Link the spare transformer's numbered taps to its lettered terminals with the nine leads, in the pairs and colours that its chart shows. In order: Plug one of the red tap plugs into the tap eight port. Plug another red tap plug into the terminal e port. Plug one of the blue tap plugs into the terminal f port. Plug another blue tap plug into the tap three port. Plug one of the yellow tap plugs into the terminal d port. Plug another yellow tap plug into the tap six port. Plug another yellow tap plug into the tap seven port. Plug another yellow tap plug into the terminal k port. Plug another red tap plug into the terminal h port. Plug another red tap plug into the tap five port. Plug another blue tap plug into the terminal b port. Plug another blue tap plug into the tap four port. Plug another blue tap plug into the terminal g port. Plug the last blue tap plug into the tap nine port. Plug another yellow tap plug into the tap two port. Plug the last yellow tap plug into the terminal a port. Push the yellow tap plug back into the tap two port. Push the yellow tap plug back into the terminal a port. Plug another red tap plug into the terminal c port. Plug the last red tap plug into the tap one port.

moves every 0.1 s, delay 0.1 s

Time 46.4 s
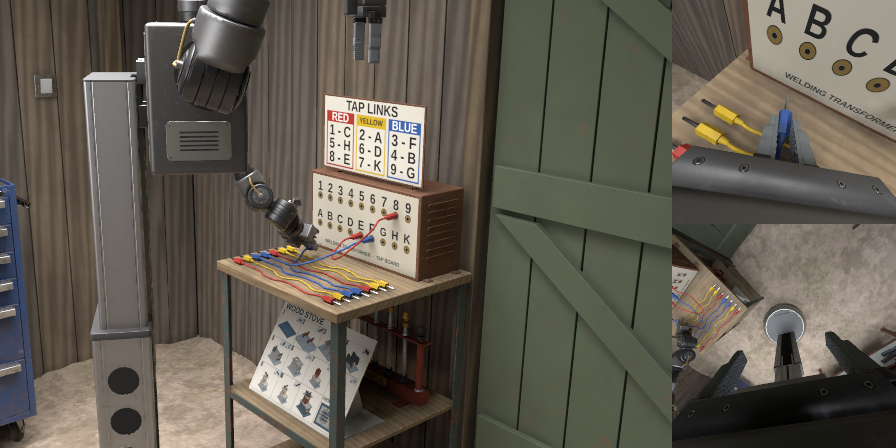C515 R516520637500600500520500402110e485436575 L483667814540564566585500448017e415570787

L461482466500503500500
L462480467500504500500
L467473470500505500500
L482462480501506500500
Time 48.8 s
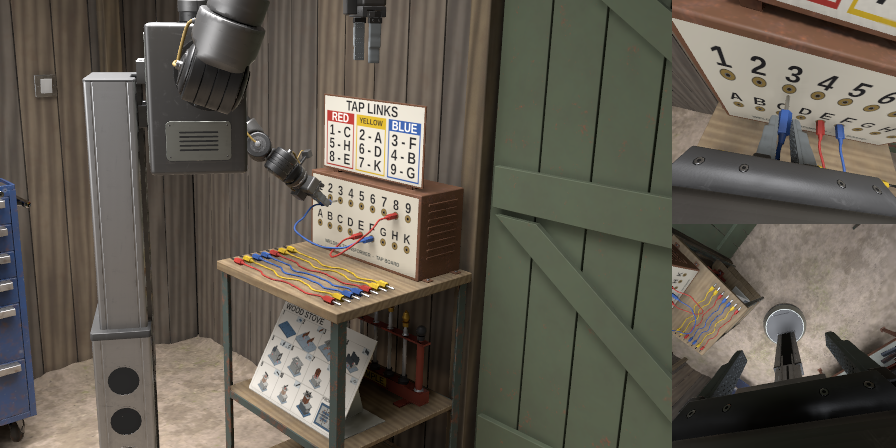C515 R515520637500600500520500402110e485436575 L495634815558564550565500424016e411543796

L508500506
L510499509
L512500510
L513500512500500499500
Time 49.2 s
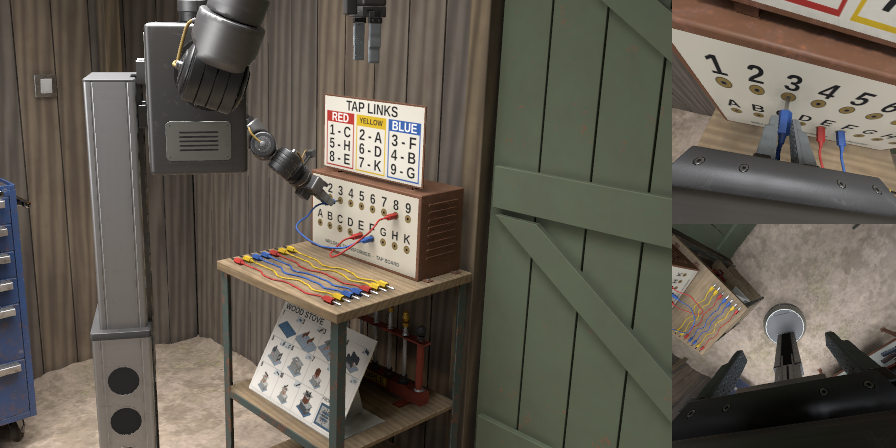C515 R515520637500600500520500402110e485436575 L499634818559564550565500424016e413544796

L514500512
L514500513501500499500
L517499516
L515499515
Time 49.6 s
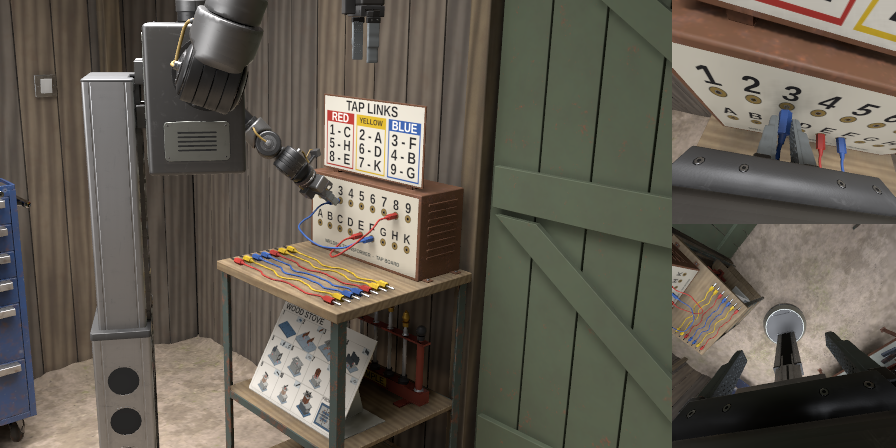C515 R514519636500600500521500402110e485436575 L502635820559564549564500423016e415547795

hold
hold
hold
hold
L511499511
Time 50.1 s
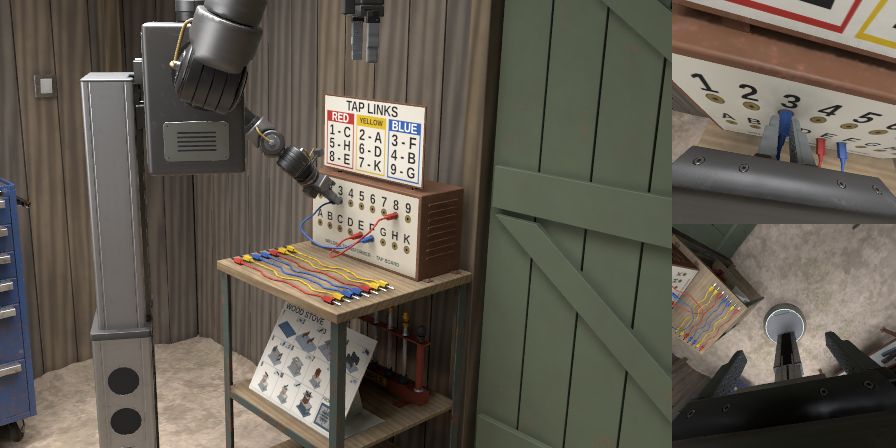C515 R514520636500600500520500402110e485436575 L503634821558565549565500424015e415547796

L513499512502500497500
hold
L512499511
L506499506501500498500
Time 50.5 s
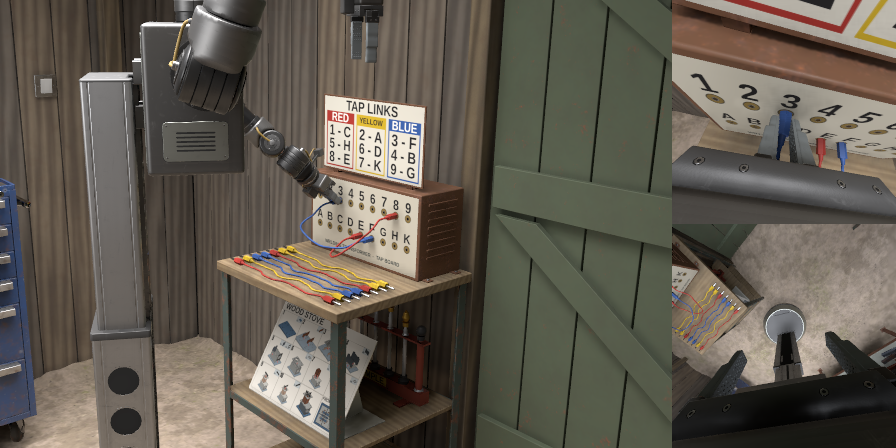C515 R514519636500600500520500402110e485436575 L503634821558565549564500424015e415547795

L500500501501500499511
L499500499
L500500499501500499500
hold
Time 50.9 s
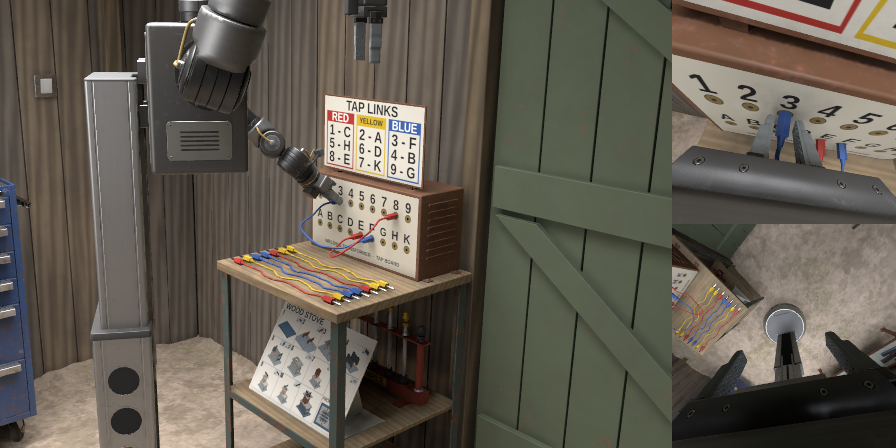C515 R516520637500600500520500402110e485436575 L504635821559564550564500423026e415546796

L496496498
R499500500 L489490492
L482482486
L474475479500499500500
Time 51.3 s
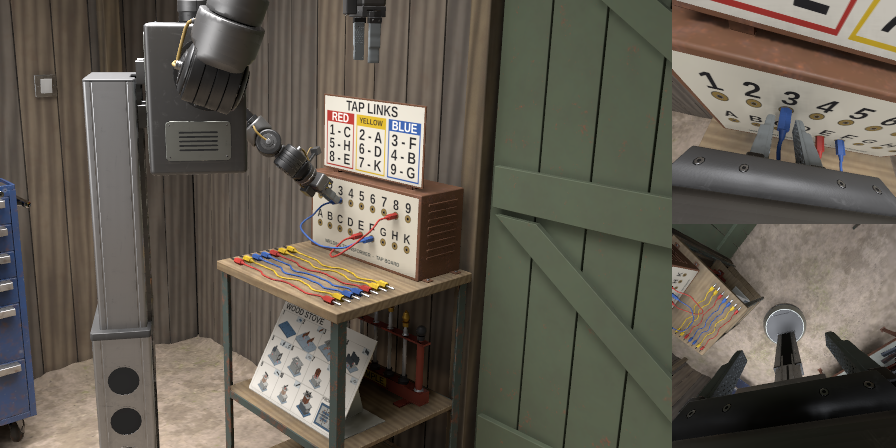C515 R515520637500600500520500402110e485436575 L499631818559564550565500424026e412541796

L468474476500499500495
L460484476500497500500
L453497479499494500489
L449512484499491500500
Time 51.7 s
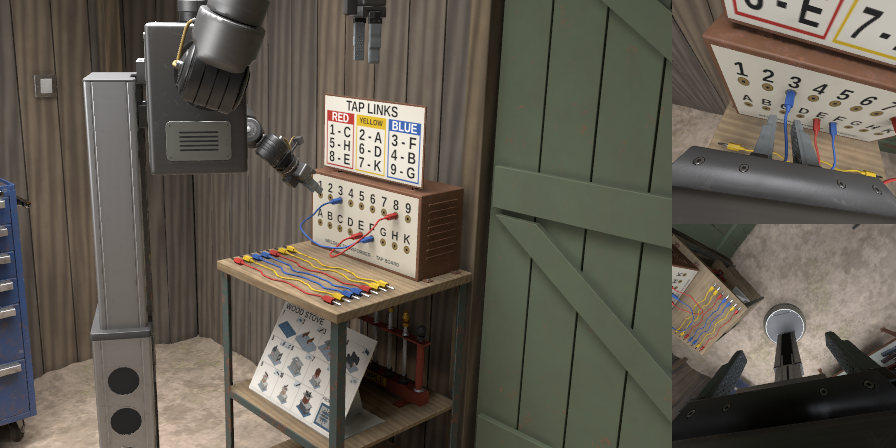C515 R515520637500600500520500402110e485436575 L483624809556564552568500427014e407530797

L450522489500488501496
L455530491500482501500
L463534493500476500500
R500500499 L474535495500473500500
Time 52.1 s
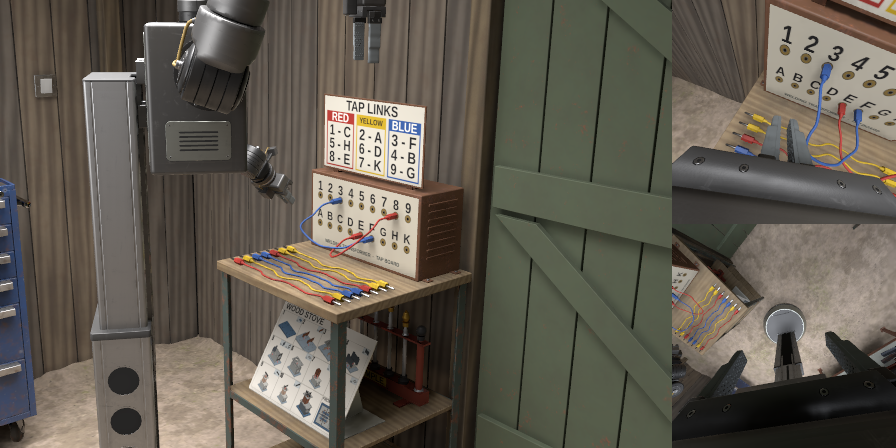C515 R515520637500600500520500402110e485436575 L465635805542565564584500445010e406541795

L483534496500472500497
L489533497501472500500
L491534497501472500500e500546483
L492532499500473500500e489548476
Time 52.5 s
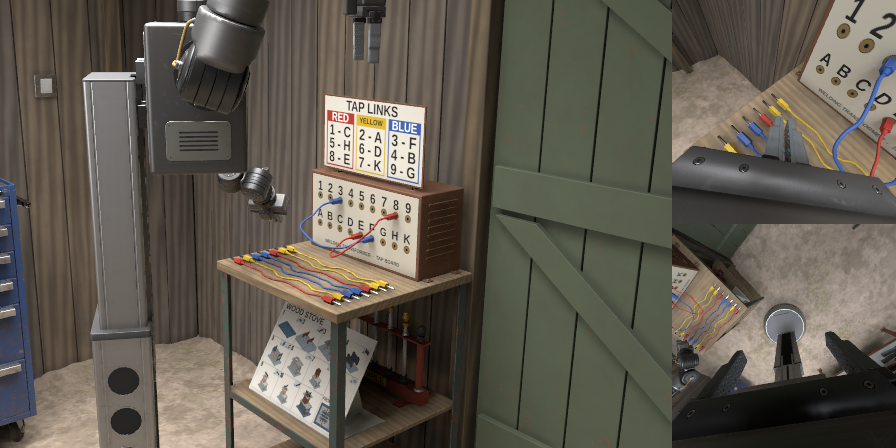C515 R515520637500600500520500402110e485436575 L459649804515565575598500481005e407561790

L492529501500473500495
L497525504500474501500
L506518509500476500500
L516512514500478500500
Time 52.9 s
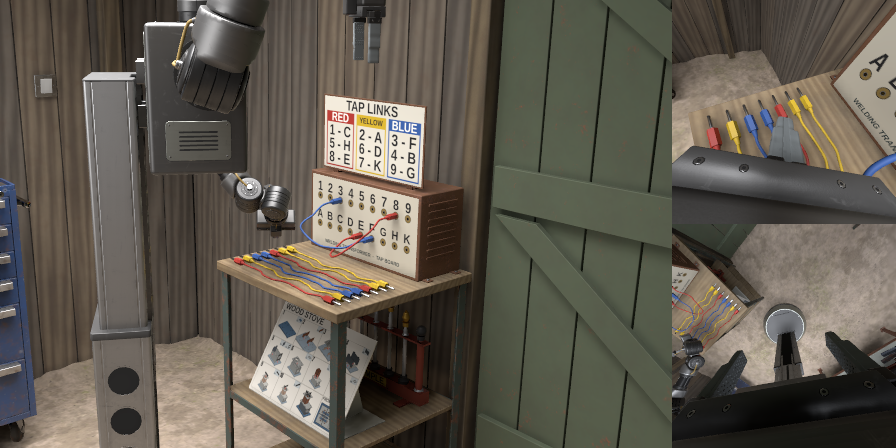C515 R515520637500600500520500402110e485436575 L458659806486565575598500518000e404582776

L523507518501479500500
L527505520501480500500
R501500500 L528504522500480500500
L527504521500481500500
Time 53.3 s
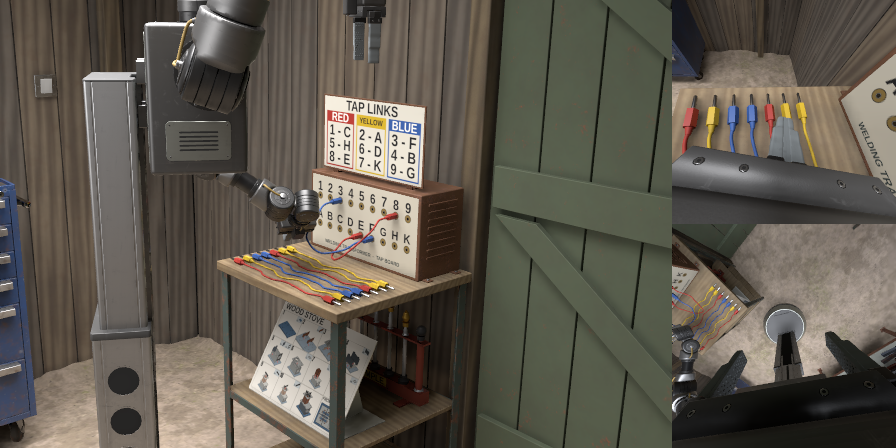C515 R516520637500600500520500402110e485436575 L468662814464564568589501546000e419594767

L525505520500482499500
L517511515500487499500
L508517511500492500500
L502514506500496500500
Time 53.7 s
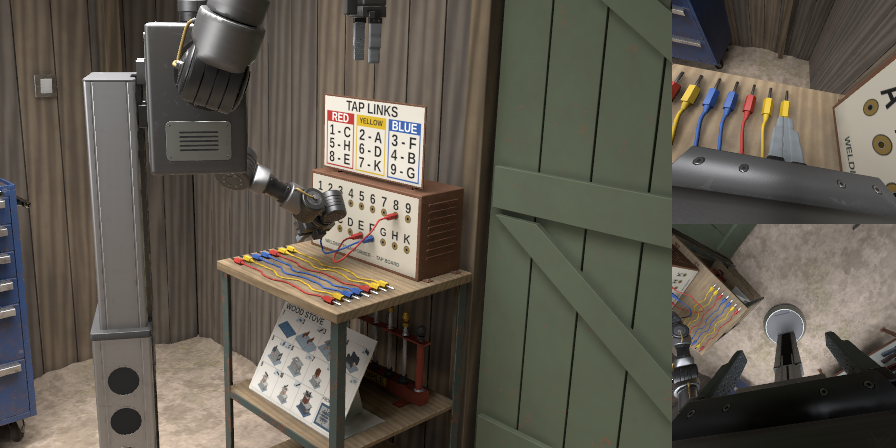C515 R516520637500600500520500402110e485436575 L475667820452564560578501562000e438598761

hold
hold
hold
hold
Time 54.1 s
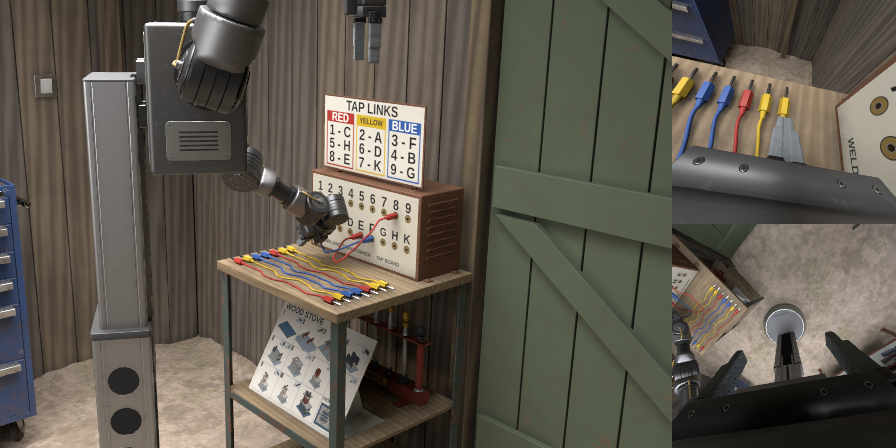C515 R515520637500600500520500402110e485436575 L475668821452564560578500563000e439598760

hold
L495501506500500500526
L490503512
L487504515
L488506514
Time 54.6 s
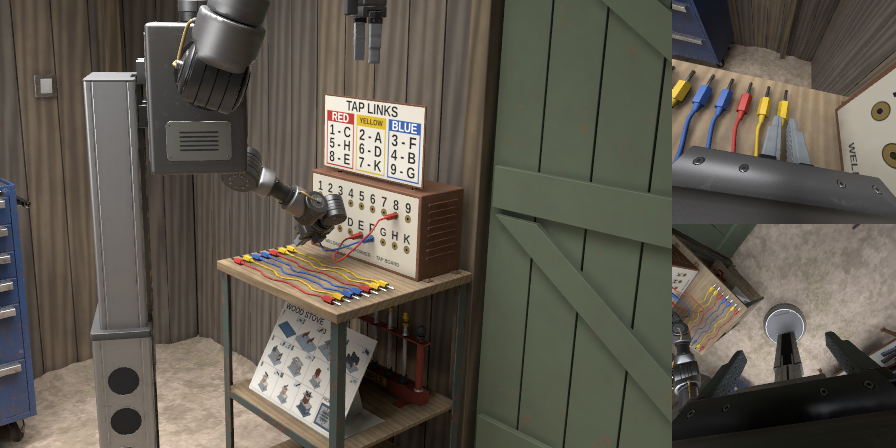C515 R516520637500600500520500402110e485436575 L473669824452564560578500563023e438598761

L491509512
L494512508
L497513505
L497513503
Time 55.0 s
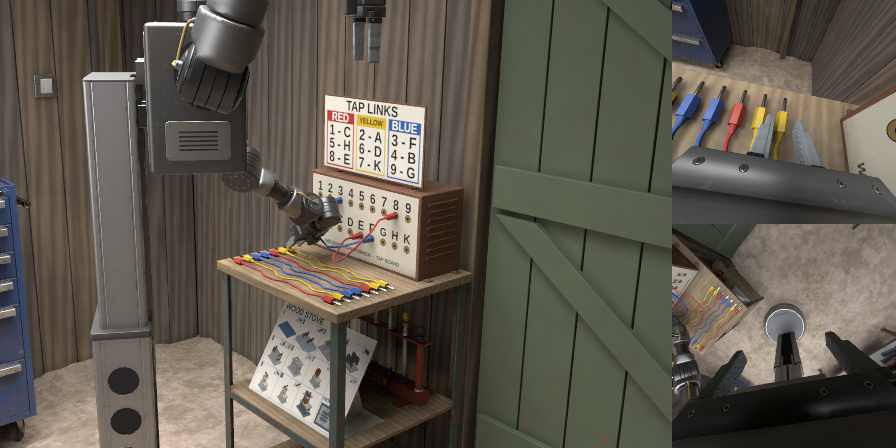C515 R515520637500600500520500402110e485436575 L469673828452564560578500563026e440599760

L499509501
L499505500499499500474
hold
hold
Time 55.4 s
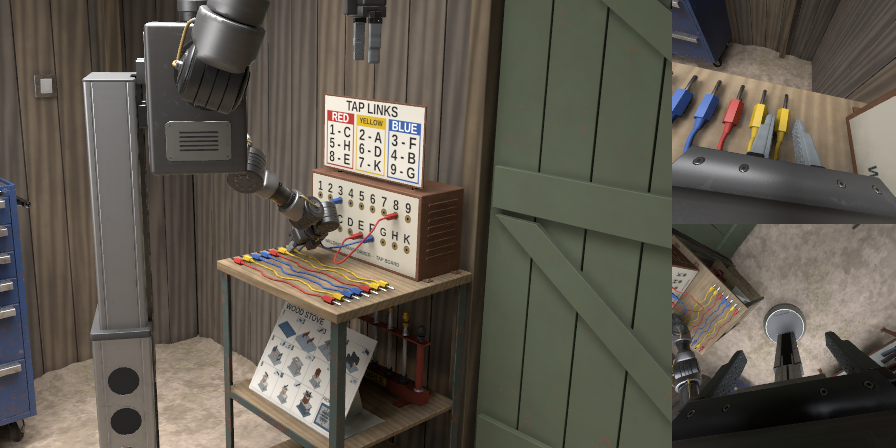C515 R515520636500600500520500402110e485436575 L469676828452565560578499563026e442599759

hold
hold
hold
L499498501
L498488501
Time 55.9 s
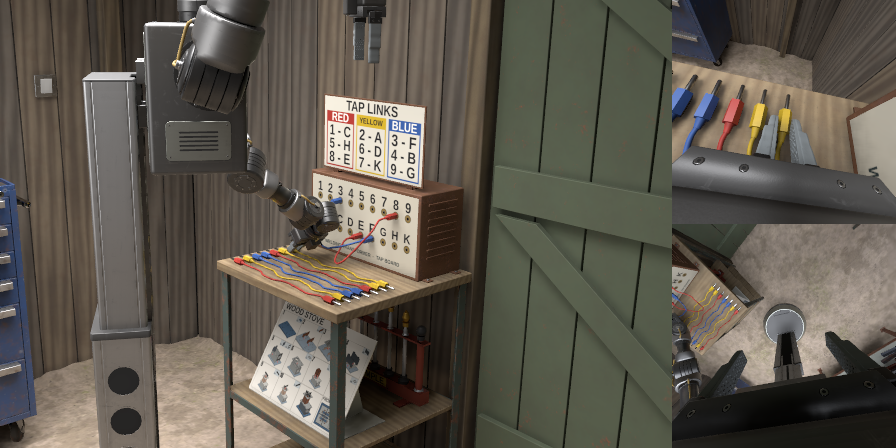C515 R515520636500600500520500402110e485436575 L469676828452565560578499563017e442599759

L496477500500501501500
L489474493500509501500
L480475484500517500500
L472479477500523500500
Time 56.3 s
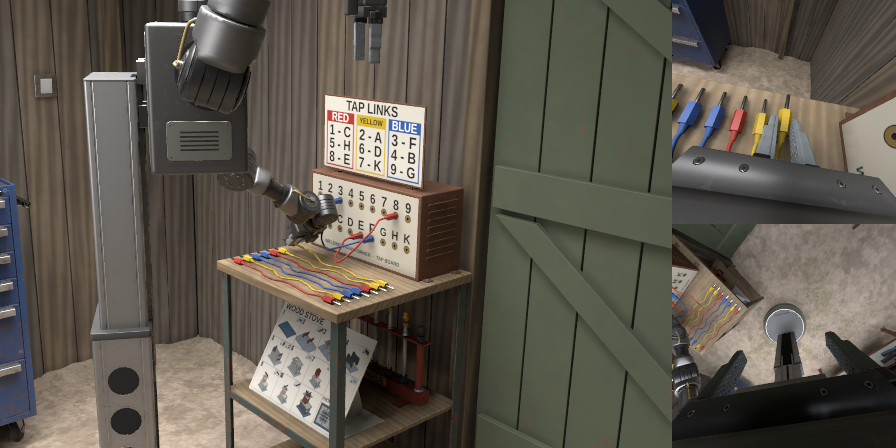C515 R516520637500600500520500402110e485436575 L467668827457564563583500556017e424597764

L469482474500526500500
L471485473500527500500
L475485474500528500500e450458524
L484481477500528501500
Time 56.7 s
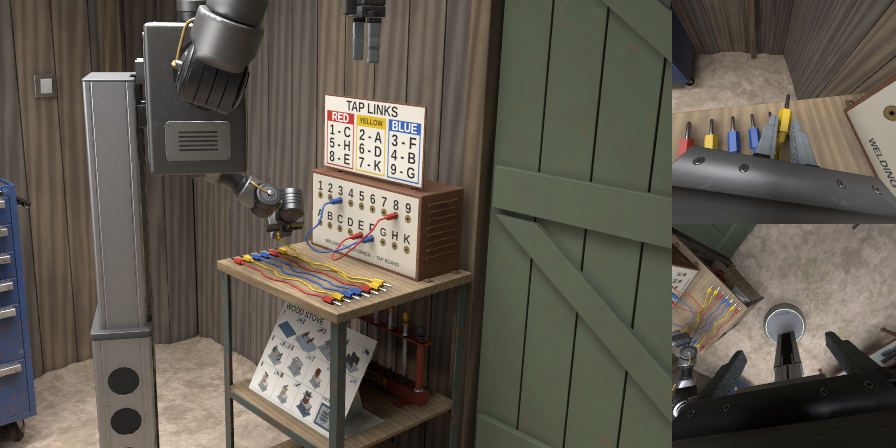C515 R515520637500600500520500402110e485436575 L455660816482564575597499523017e397584773

L494477480500527501500
L505472485500527500500
L513469487499527500500
L517466489499527500500
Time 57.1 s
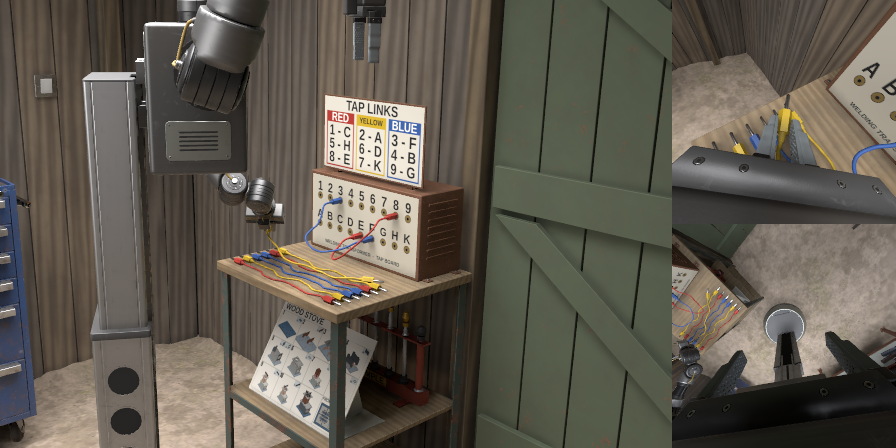C515 R515520637500600500520500402110e485436575 L454651809512564576599500485017e397562787

L519466489500527500500
L525465487500527500500
L532466484500526500500
L539469481500523500500
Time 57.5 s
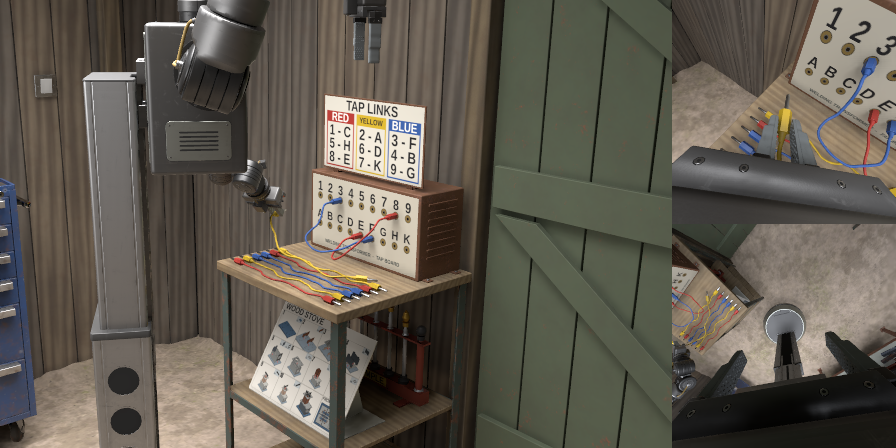C515 R515520637500600500520500402110e485436575 L463637804539565566586500449017e401545794

L544473480500519500500
L548477480500516500500
L548482483500513500500
L546493494500509499500
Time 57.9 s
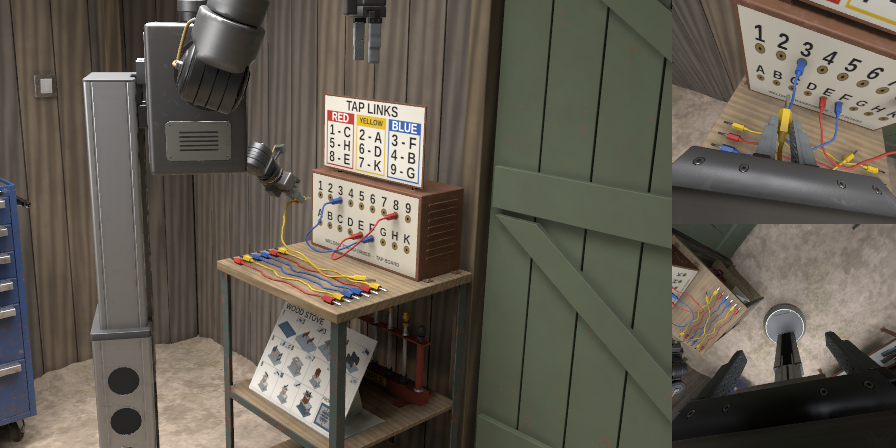C515 R516520637500600500520500402110e485436575 L481626796554564554570500429017e405540795

L541504508499506500500
L531511516
L523511517
L512507510
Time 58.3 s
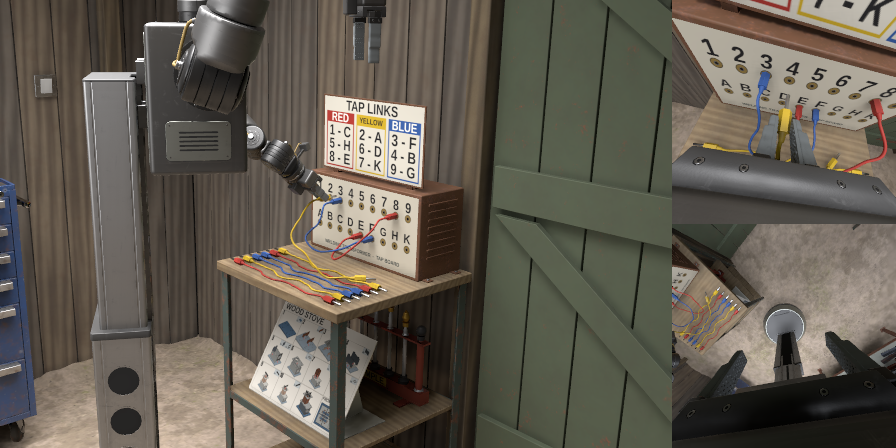C515 R515520637500600500520500402110e485436575 L496628799558565549565500424017e407546795

L504502504
hold
hold
hold
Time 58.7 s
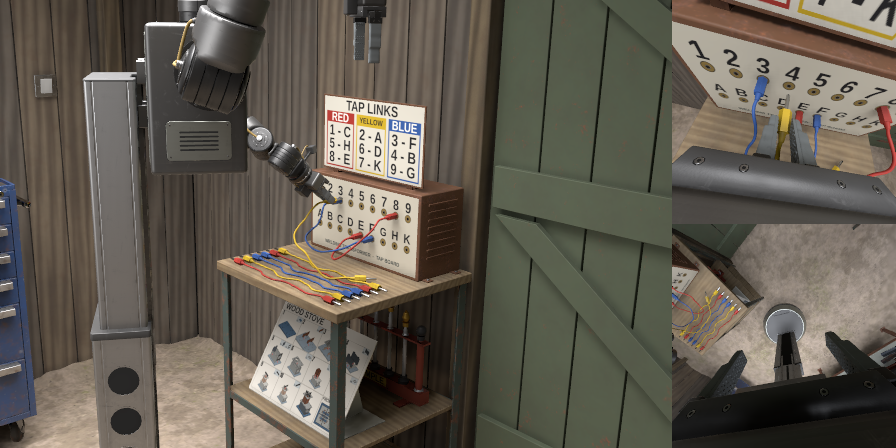C515 R515520637500600500520500402110e485436575 L498629801558565549565500424017e407547794

hold
L500514500
L500528499
L500537500
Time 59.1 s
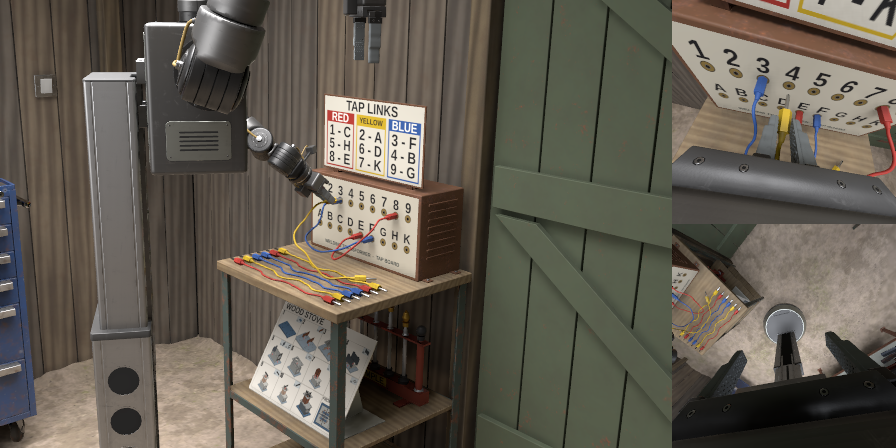C515 R516520637500600500520500402110e485436575 L498633801558565549565500424017e407552793

L502538502501500499500
L506537505
L509534507
L510529508
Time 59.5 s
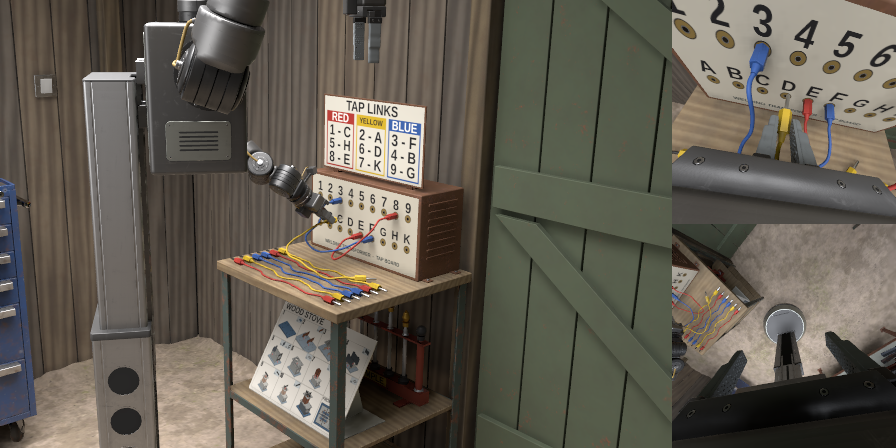C515 R515520637500600500520500402110e485436575 L500648803558564550565500424017e408567787

L507525506
L504515503
hold
hold
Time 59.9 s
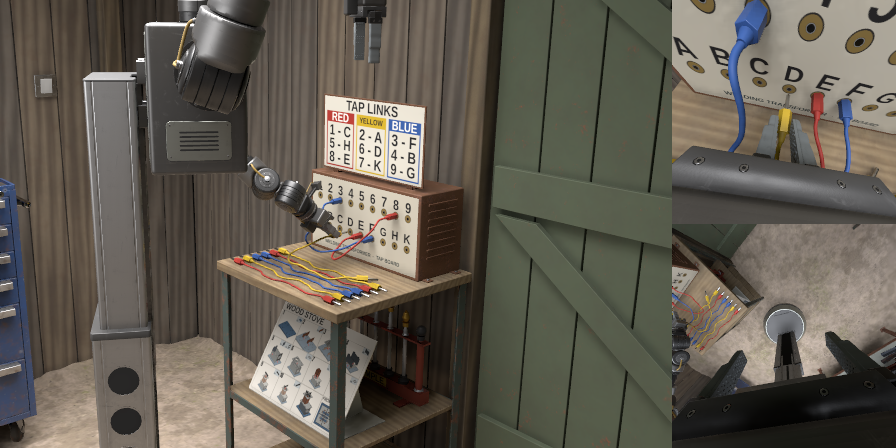C515 R516520637500600500520500402110e485436575 L503657805558564550565500424017e411573784

hold
hold
hold
L502500502500501501500
L504499504
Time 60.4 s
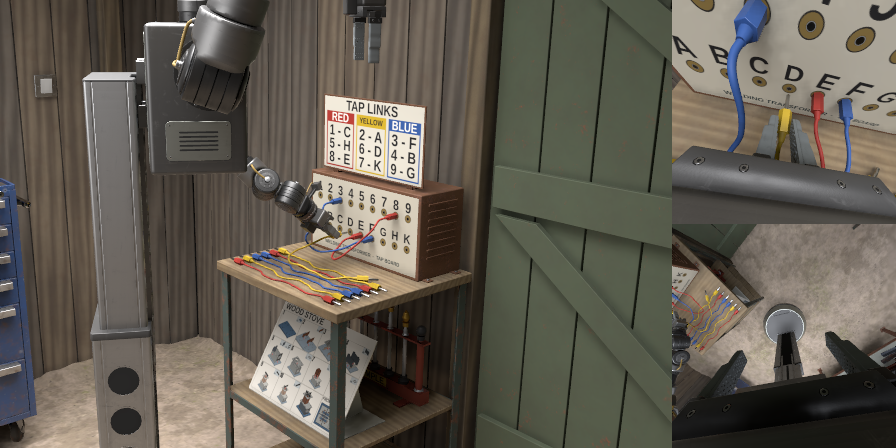C515 R515520637500600500520500402110e485436575 L503657805558564550565500424017e411573784

L506499506
L507499507499500500500
L510500508
L513499511
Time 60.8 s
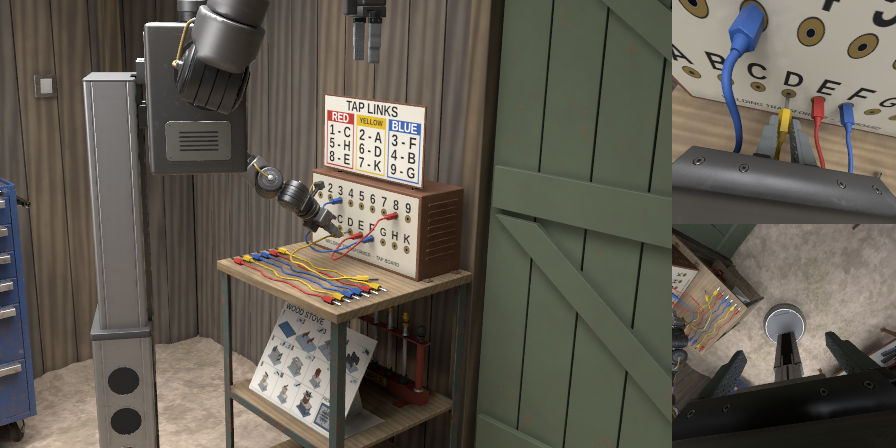C515 R515520637500600500520500402110e485436575 L505656807558565549564500423017e413573784

L514499512501500499500
L515499512
L516499513
L519498517502499498500
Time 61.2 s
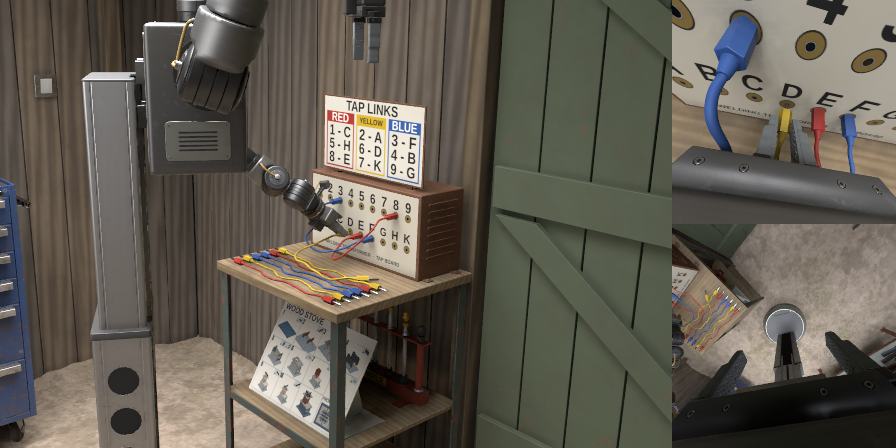C515 R515520636500600500521500402110e485436575 L508657810558566548564500423017e416574784

L518498517
L516499514
hold
L509498509
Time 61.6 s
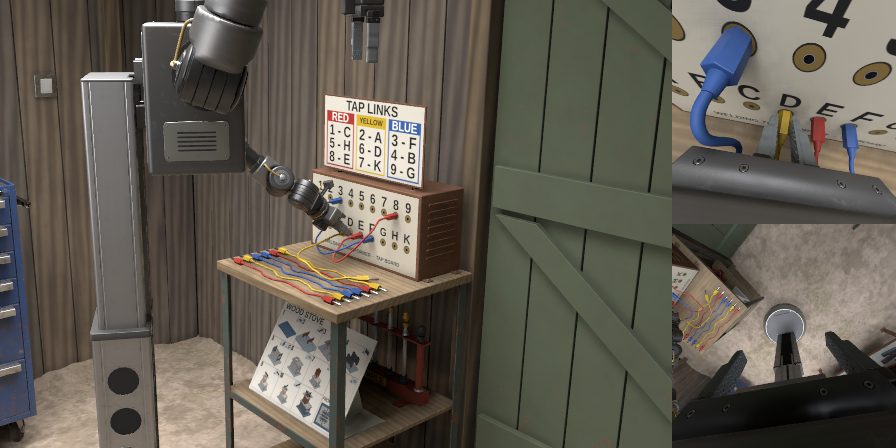C515 R515520636500600500521500402110e485436575 L511657812558564550565501424017e417576783

hold
hold
hold
hold
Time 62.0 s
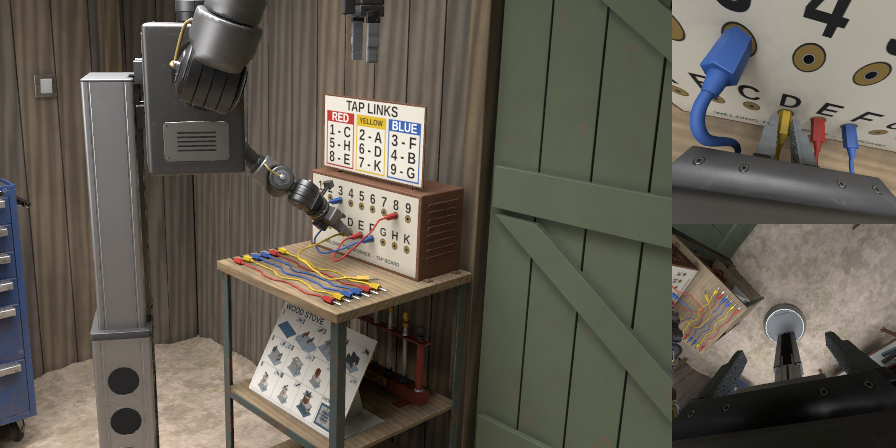C515 R515520636500600500520500402110e485436575 L511657812558564550565501424017e417576783

hold
L504499504500501499500
L499499499499501500510
L498499498499501500509
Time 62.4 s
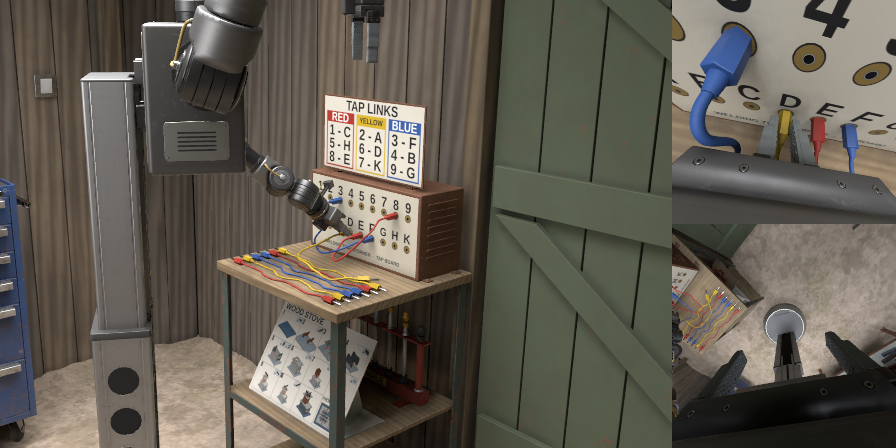C515 R515520636500600500520500402110e485436575 L511657812558564550565500424017e417575784

hold
hold
L497496498
L491490493
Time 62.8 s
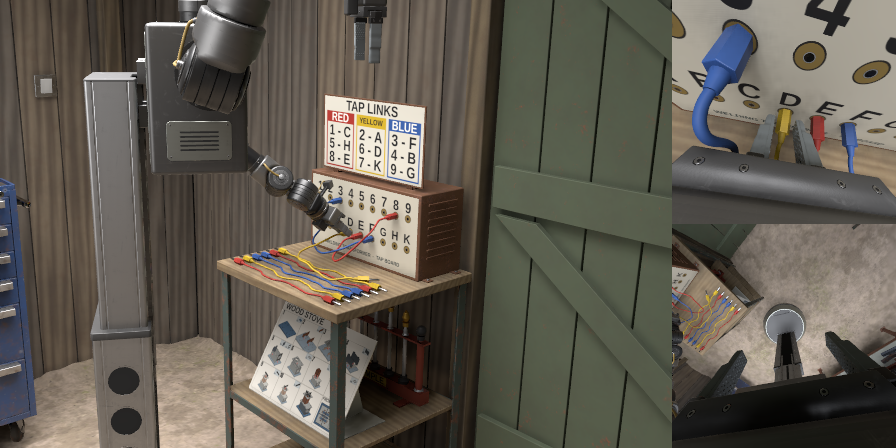C515 R515520636500600500520500402110e485436575 L510656811559565549564500424026e416574784

L484482487
L477475480
L473469476
L470467474
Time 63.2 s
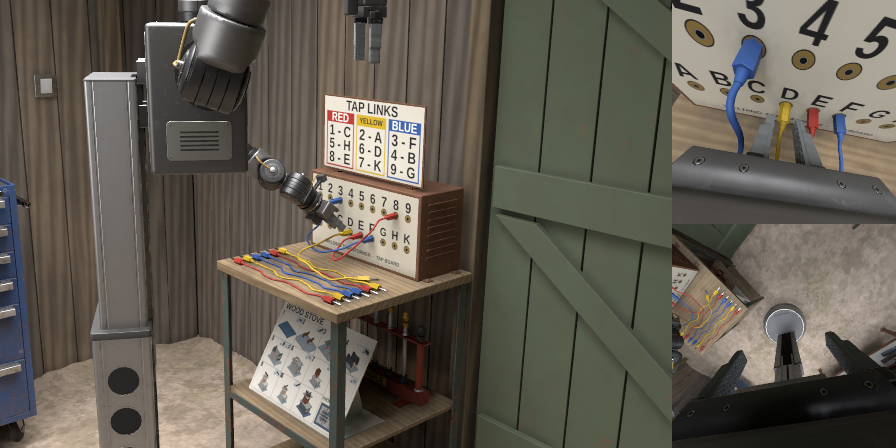C515 R516520637500600500520500402110e485436575 L503648806558565549564500423026e409564789

L470467474
L472468473
L477471470500501500495
L490478462500504500500
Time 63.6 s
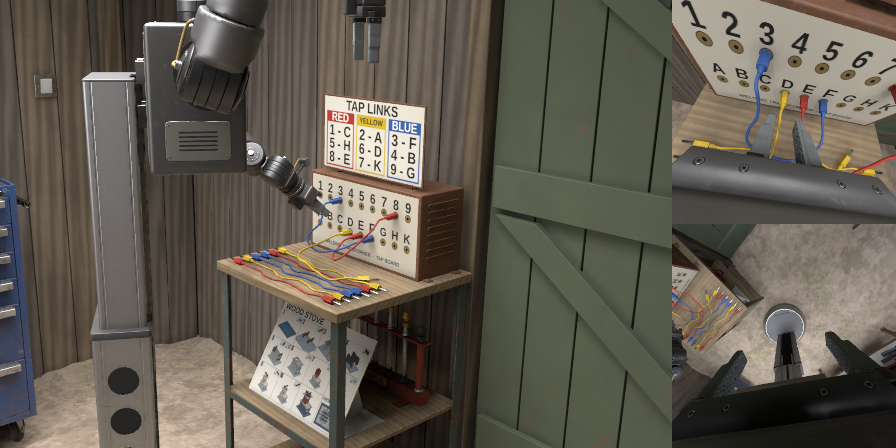C515 R515520637500600500520500402110e485436575 L491635795559565548564500423026e404550793

L504487454500508500489
L516497449501511500500
L523505449501512499495
L524517451500514499500
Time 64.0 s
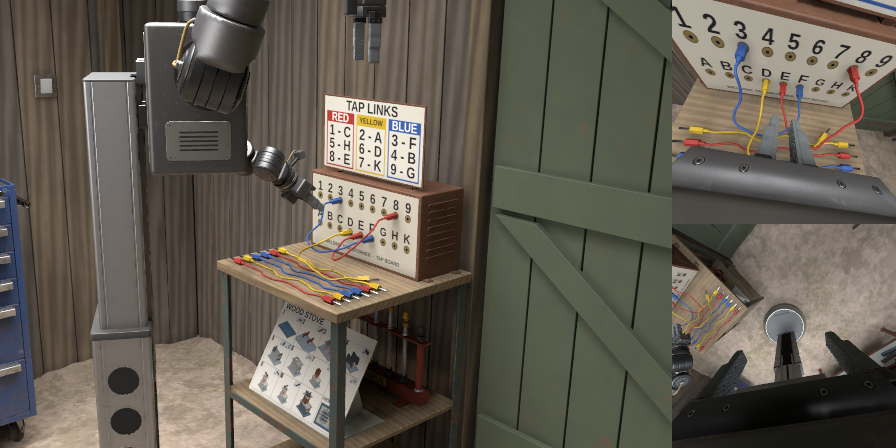C515 R515520637500600500520500402110e485436575 L493630776564565542554500416010e403563788

L520527456500516500500
L513539461500518500500
L508546468500519500496
L505550476499519500500
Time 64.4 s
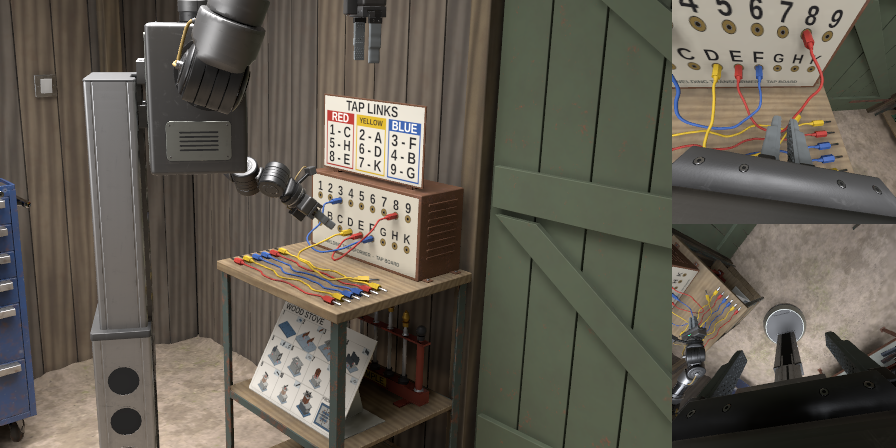C515 R516520637500600500520500402110e485436575 L501643759572565526534501406004e404576781

L507550483499518500495
L516541500499515500500
L525530517500511500500
L524523520500507500500
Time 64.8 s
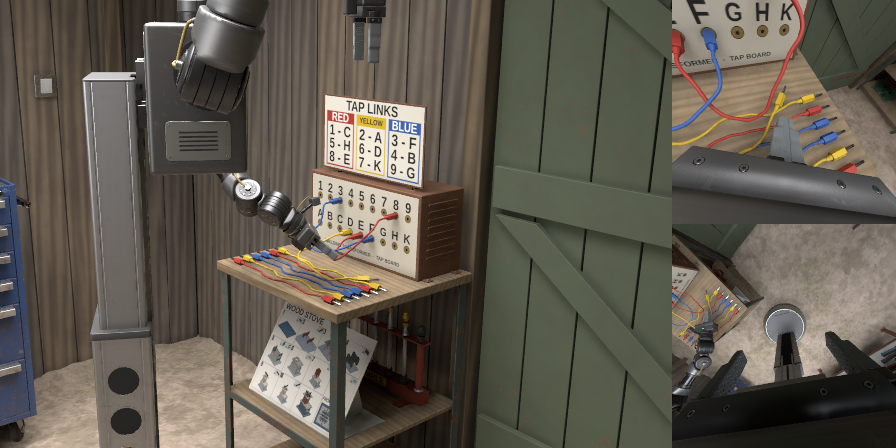C515 R515520637500600500520500402110e485436575 L506661755576564509512500401000e409581778

L515523512
L506515504
hold
hold
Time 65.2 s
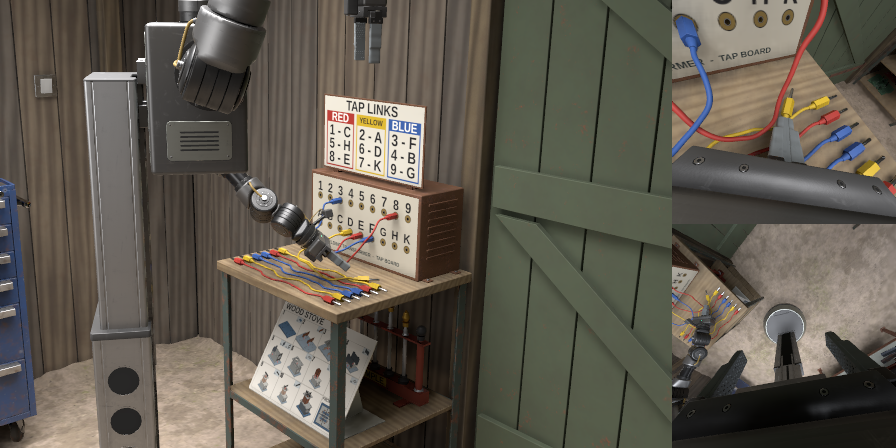C515 R516520637500600500520500402110e485436575 L512668759576564506507500400000e413584776

L500500500
hold
hold
hold
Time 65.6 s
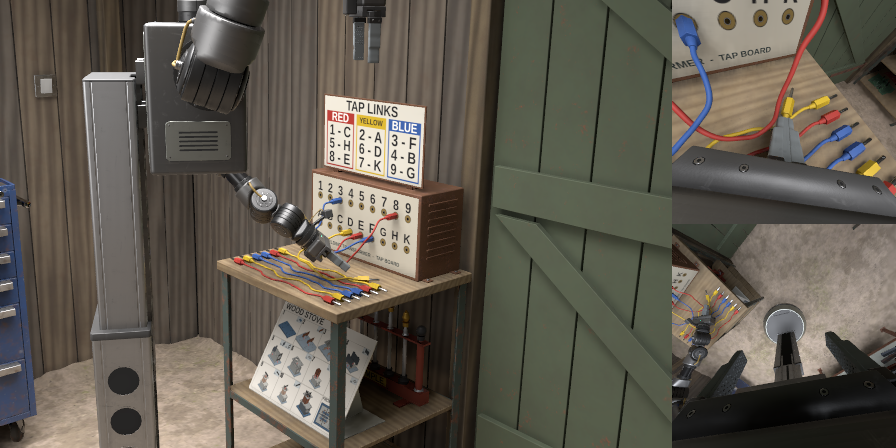C515 R515520637500600500520500402110e485436575 L512668759576564506507500400000e413584776

hold
L510498499500504500526
L520497498500508500500
L524501499500507500500
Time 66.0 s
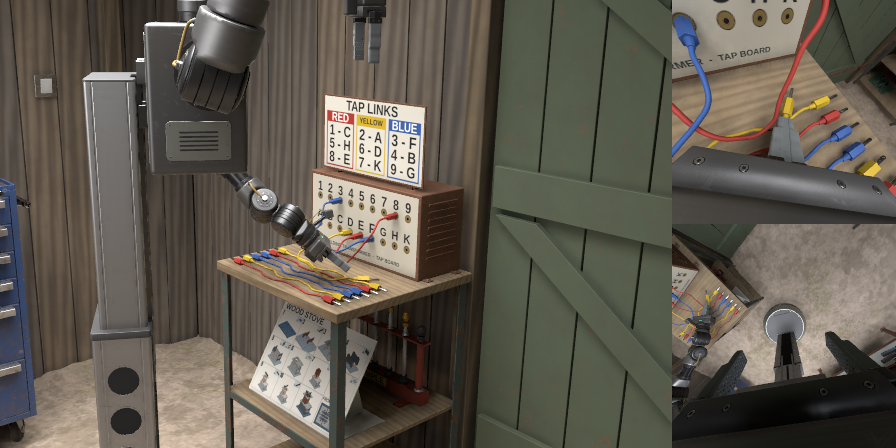C515 R515520637500600500520500402110e485436575 L514668759577564503504500400000e416584777

L520507499
L513514499
L507517500
L502513500
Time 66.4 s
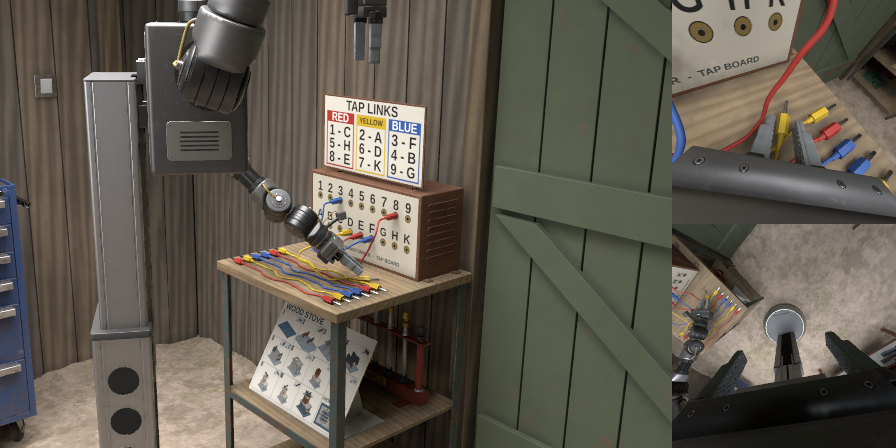C515 R516520637500600500520500402110e485436575 L521672759576564499499500400026e421588774

L500505500500500500474
hold
hold
L500500500
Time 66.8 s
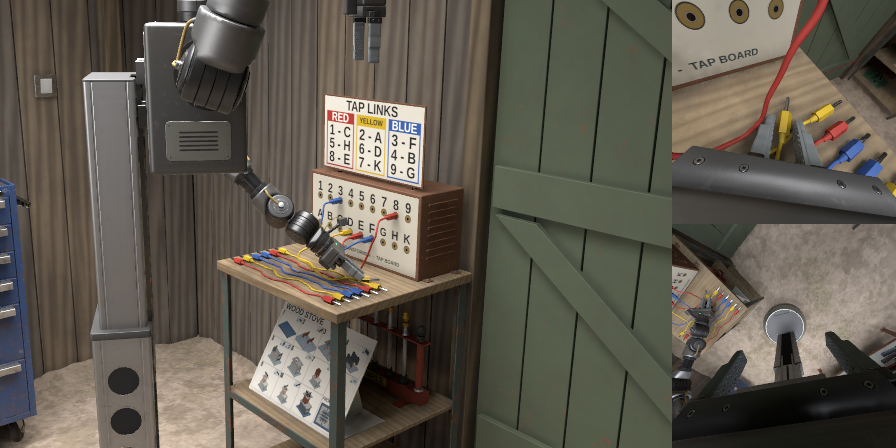C515 R515520637500600500520500402110e485436575 L522674759577564499499500400018e422589773

hold
hold
L500498500
L499487499
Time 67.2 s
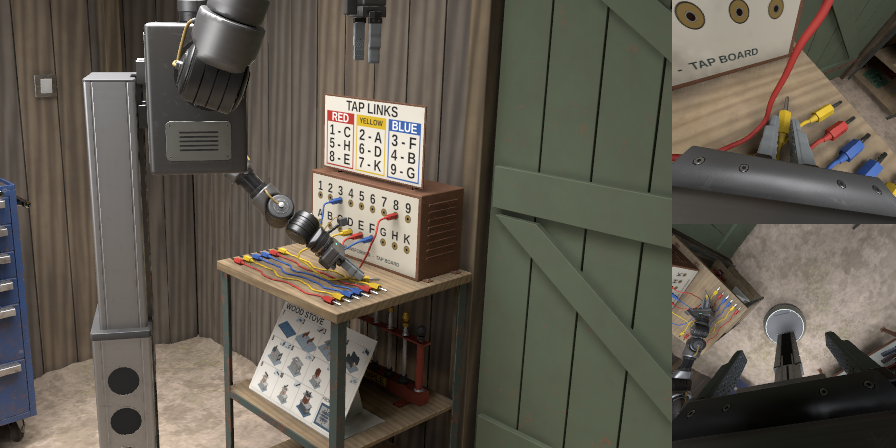C515 R515520637500600500520500402110e485436575 L522674759577564500499500400015e422589773

L497475497500499500500
L485470487500497500500
L472471477500494500500
L464469473500492499500
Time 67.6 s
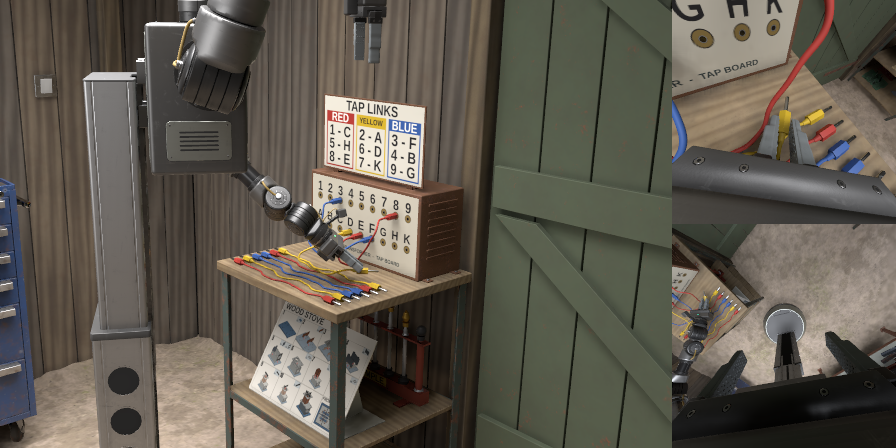C515 R516520637500600500520500402110e485436575 L518665755576565502502500400015e415583777

L465464477500491499500
L475456493500490500500
L487449509500489500500
L496447524500486500500
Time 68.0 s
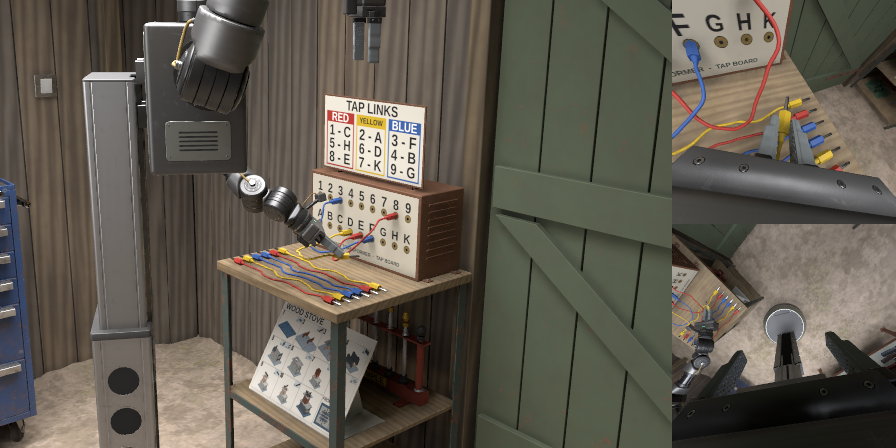C515 R515520636500600500520500402110e485436575 L505649749575565512515500401015e407576781

L500451532500483499500
L502459540500478500500
L504466545500475500500
L509476548500474500500
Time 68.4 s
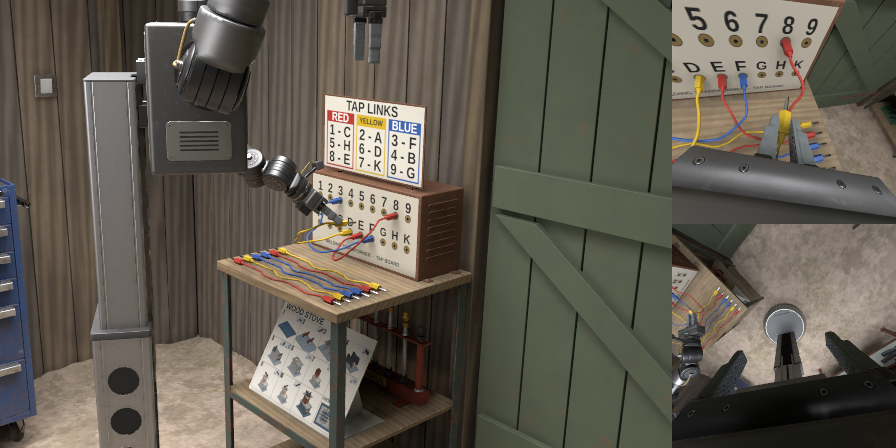C515 R515520637500600500520500402110e485436575 L505630763570565531540500409015e408567787

L514487547501476500500
L520504541501484500500
L523517532500492500500
L521522523
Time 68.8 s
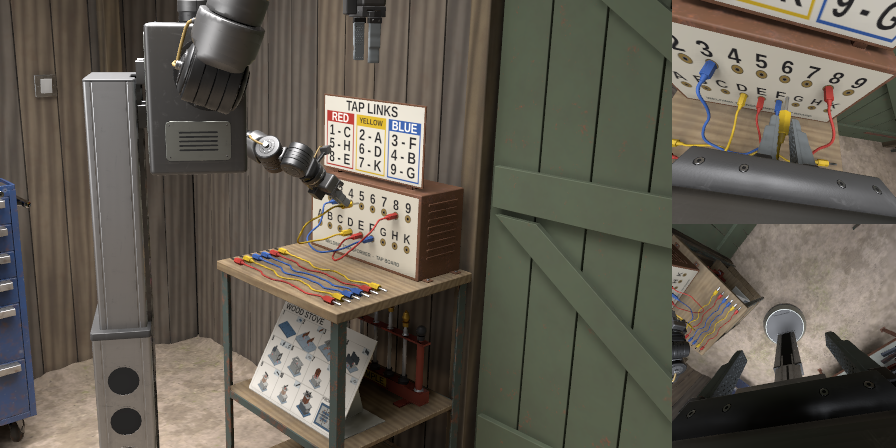C515 R515520637500600500520500402110e485436575 L512627781559564549564500423015e414569787

L518519516
L510511508
L504504502
hold
